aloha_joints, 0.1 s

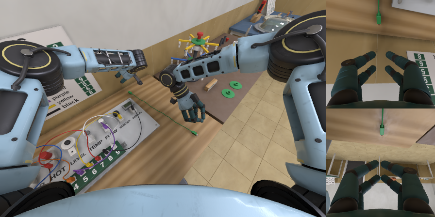R joints 115 10 -129 93 127 -102 100, 366 -156 149, -43 -57 -70, 81 -59 -1, 3, tips 19 -11 128, 19 8 127, -19 8 128, -19 -9 127. L joints 105 15 -125 70 70 -80 22, 653 228 148, 42 57 -71, -80 60 0, 21, tips 19 18 132, 19 -18 131, -19 -18 131, -19 18 131. Torso joints 670. Base. Camera 128 0 560, 58 0 -81, -1 -100 0
[1.829, 0.269, -2.180, 1.221, 1.224, -1.389, 0.383, 0.18, 0.019, 0.018, 0.132, 0.019, -0.018, 0.131, -0.019, -0.018, 0.131, -0.019, 0.018, 0.131, 2.009, 0.168, -2.259, 1.616, 2.217, -1.777, 1.744, 0.03, 0.019, -0.011, 0.128, 0.019, 0.008, 0.127, -0.019, 0.008, 0.128, -0.019, -0.009, 0.127, 0.670, 0.000, 0.000, 0.000]

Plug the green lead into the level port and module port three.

[1.684, 0.244, -2.166, 1.145, 1.091, -1.344, 0.414, 0.19, 0.019, 0.019, 0.131, 0.019, -0.019, 0.131, -0.019, -0.018, 0.131, -0.019, 0.018, 0.131, 1.900, 0.141, -2.323, 1.590, 2.161, -1.700, 1.776, 0.18, 0.019, -0.018, 0.131, 0.019, 0.018, 0.131, -0.019, 0.018, 0.131, -0.019, -0.018, 0.131, 0.670, 0.000, 0.000, 0.000]
